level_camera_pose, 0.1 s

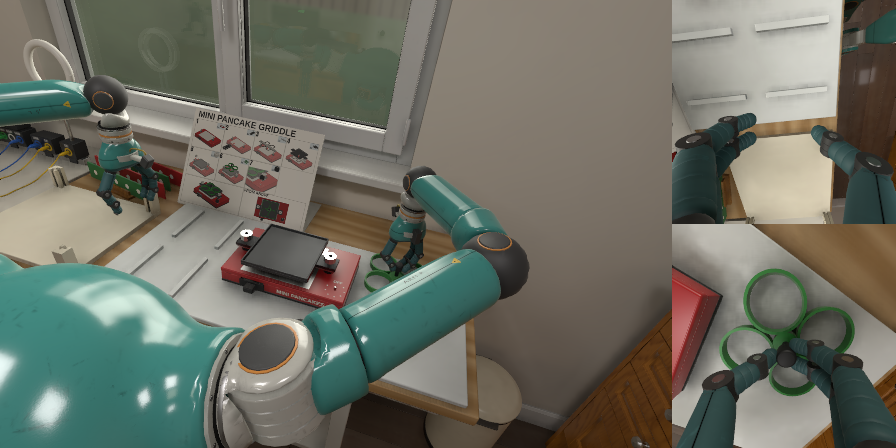R 220 569 673, 0 100 0, 95 0 32, 11, tips 0 -14 145, 12 14 147, -12 14 146. L -417 462 696, 0 100 0, -42 0 -91, 60, tips 0 39 145, 12 -38 146, -12 -39 146. Base. Camera 636, 6 56 82, 99 -11 0
R555642418500600500595500532011t500500500i500500500m500500500 L396616424500600500458500409060t500500500i500500500m500500500 B500500500

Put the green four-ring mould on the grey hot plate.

R554634418500600500595500532000t500515493i500487495m500488495 Lt500501500
